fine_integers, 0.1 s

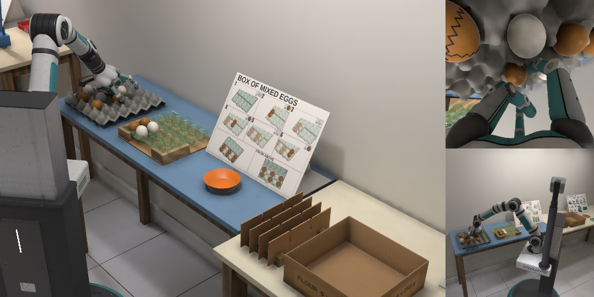R 723 -48 59, 38 -34 -86, 65 -56 51, 104, tips 0 28 100, 32 -11 146, 45 61 146, -45 61 146, -33 -11 146. Base. Camera -1527 -776 1137, 86 12 -50, 14 -99 0
72341,-4783,5876,23987,10991,2956,10383,0,2805,9990,3243,-1054,14639,4468,6129,14638,-4468,6129,14638,-3266,-1089,14626,0,0,0

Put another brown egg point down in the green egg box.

72331,-4722,5377,23985,10981,2983,10337,0,2796,9997,3234,-1091,14641,4444,6182,14645,-4444,6182,14645,-3328,-1099,14661,-5,3,1
